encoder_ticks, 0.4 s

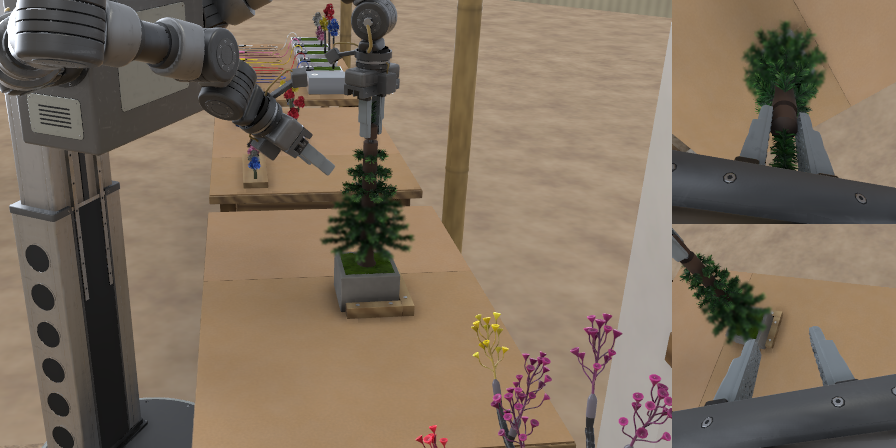R joints 113 40 -116 130 -29 -18 -62, 507 -89 377, 42 61 -67, 82 -57 0, 50. L joints 120 21 -114 106 -70 23 157, 505 161 365, 0 0 -100, 30 96 0, 24. Torso joints 773. Base. Camera 1038 -1239 808, -36 84 -39, 92 40 2
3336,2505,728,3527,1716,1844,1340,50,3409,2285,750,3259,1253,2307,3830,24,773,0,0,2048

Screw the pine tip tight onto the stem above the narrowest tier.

3336,2505,729,3526,1716,1844,1340,50,3403,2285,751,3259,1254,2302,3830,0,772,0,0,2048
